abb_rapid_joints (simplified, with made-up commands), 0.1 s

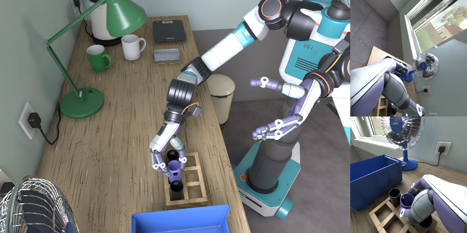R joints 41 32 -25 100 38 -72 65, 639 -159 82, 19 58 -79, 93 -37 -5, 30, tips 16 22 122, 21 66 123, 5 68 123, -12 62 120, -28 63 108. L joints 57 19 -37 131 16 -92 144, 531 -15 341, 57 -82 -6, -75 -55 36, 93, tips 15 10 122, 21 -103 119, 4 -105 123, -13 -106 119, -28 -101 98. Torso joints 411. Camera 939 93 725, -53 -43 -73, -63 78 0
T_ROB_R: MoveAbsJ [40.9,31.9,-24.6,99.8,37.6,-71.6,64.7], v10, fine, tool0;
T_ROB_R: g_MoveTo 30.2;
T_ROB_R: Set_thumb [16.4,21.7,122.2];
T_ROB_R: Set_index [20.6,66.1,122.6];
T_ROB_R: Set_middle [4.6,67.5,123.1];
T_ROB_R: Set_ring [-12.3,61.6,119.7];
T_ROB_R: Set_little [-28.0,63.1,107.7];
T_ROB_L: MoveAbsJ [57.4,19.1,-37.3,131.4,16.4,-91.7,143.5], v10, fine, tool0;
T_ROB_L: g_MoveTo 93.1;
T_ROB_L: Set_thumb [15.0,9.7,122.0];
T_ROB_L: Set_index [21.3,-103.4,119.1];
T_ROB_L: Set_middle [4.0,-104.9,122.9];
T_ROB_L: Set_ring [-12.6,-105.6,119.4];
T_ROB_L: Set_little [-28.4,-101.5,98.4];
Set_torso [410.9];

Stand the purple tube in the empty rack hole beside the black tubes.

T_ROB_R: MoveAbsJ [40.1,31.8,-24.7,99.5,37.1,-70.6,64.6], v80, fine, tool0;
T_ROB_R: g_MoveTo 15.1;
T_ROB_R: Set_thumb [15.5,38.6,118.2];
T_ROB_R: Set_index [20.5,57.3,121.5];
T_ROB_R: Set_middle [4.9,61.8,121.6];
